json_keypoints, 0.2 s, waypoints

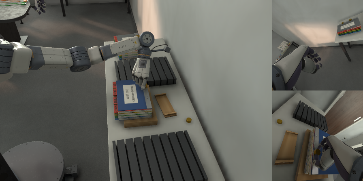R 558 -452 96, -3 -2 -100, -86 -51 4, 10, tips 17 28 108, 18 62 108, 7 45 62, -10 43 56, -22 42 51. L 500 290 282, 17 0 -99, -99 0 -17, 10, tips 15 -35 124, 21 -59 126, 4 -60 125, -12 -60 121, -28 -62 109. Base. Camera -104 -1003 818, 56 51 -65, 68 -74 0
{"right": {"points": [561.3, -449.1, 216.2, 570.6, -443.8, 95.8, 544.6, -459.3, 96.9], "thumb": [17.2, 28.2, 107.6], "index": [17.7, 62.0, 108.5], "middle": [6.6, 45.0, 62.5], "ring": [-9.7, 43.4, 55.6], "little": [-21.9, 41.6, 50.6]}, "left": {"points": [479.4, 290.1, 400.4, 485.4, 290.4, 279.6, 514.7, 290.3, 284.7], "thumb": [14.9, -34.6, 124.3], "index": [21.4, -59.1, 125.7], "middle": [4.4, -59.7, 125.1], "ring": [-12.3, -60.1, 121.1], "little": [-27.9, -62.3, 109.1]}, "base": [0.0, 0.0, 0.000]}

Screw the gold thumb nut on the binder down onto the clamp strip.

{"right": {"points": [560.4, -449.8, 216.3, 572.6, -443.5, 95.7, 540.9, -460.8, 97.0], "thumb": [17.2, 23.2, 108.6], "index": [17.7, 67.0, 108.5], "middle": [6.7, 44.3, 63.1], "ring": [-9.8, 43.6, 55.4], "little": [-21.5, 41.6, 50.5]}, "left": {"points": [478.5, 290.0, 401.0, 484.4, 290.4, 280.2, 514.1, 290.4, 285.5], "thumb": [15.0, -34.3, 124.3], "index": [21.4, -59.3, 125.8], "middle": [4.4, -59.8, 125.2], "ring": [-12.4, -60.4, 121.2], "little": [-28.3, -62.8, 109.3]}, "base": [0.0, 0.1, 0.000]}
